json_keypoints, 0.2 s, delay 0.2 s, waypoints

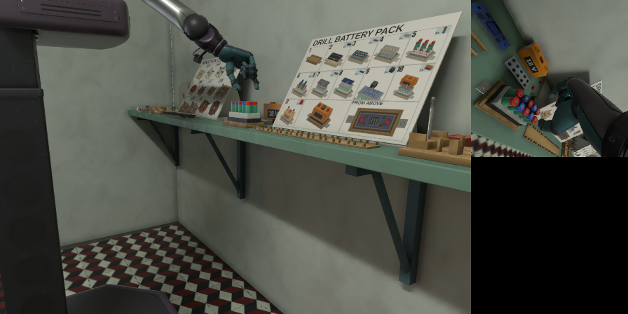R 520 6 925, 5 -53 -85, 100 1 6, 35, tips 15 12 124, 15 81 125, 6 43 74, -10 40 66, -21 39 60. Base. Camera -66 -871 907, 52 83 -19, 85 -53 0
{"arm": {"points": [513.7, 70.1, 1026.5, 492.4, 6.1, 923.4, 547.5, 6.5, 926.6], "thumb": [15.4, 12.2, 124.0], "index": [15.4, 81.4, 125.4], "middle": [6.1, 43.4, 73.9], "ring": [-9.8, 40.5, 66.2], "little": [-20.9, 39.5, 59.6]}, "base": [0.0, 0.0, 0.000]}

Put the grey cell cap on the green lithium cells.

{"arm": {"points": [575.0, 59.1, 1021.4, 553.6, 40.3, 901.6, 609.0, 38.5, 904.8], "thumb": [15.5, 11.9, 124.0], "index": [15.4, 81.6, 125.4], "middle": [6.2, 43.4, 73.9], "ring": [-9.8, 40.5, 65.5], "little": [-20.6, 39.5, 59.7]}, "base": [0.3, -0.3, 0.000]}
